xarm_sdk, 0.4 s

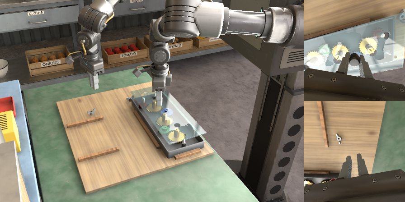R 640 -239 112, 0 0 -100, 34 -94 0, 16. L 416 -73 94, -1 0 -100, -38 -93 0, 25. Base. Camera 772 912 791, -26 -79 -56, -95 31 0
right.set_servo_cartesian([640.2, -239.4, 112.1, 179.9, 0.2, 20.1])
right.set_gripper_position(122)
left.set_servo_cartesian([415.6, -73.0, 94.4, 179.8, 0.4, -22.3])
left.set_gripper_position(194)
base.move(0.0, 0.0, 0.0)

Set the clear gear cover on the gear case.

right.set_servo_cartesian([643.0, -226.1, 109.8, 180.0, -3.0, 20.1])
left.set_servo_cartesian([415.0, -71.3, 89.2, 180.4, 0.0, -22.9])
left.set_gripper_position(0)
base.move(-0.1, 0.0, 0.0)
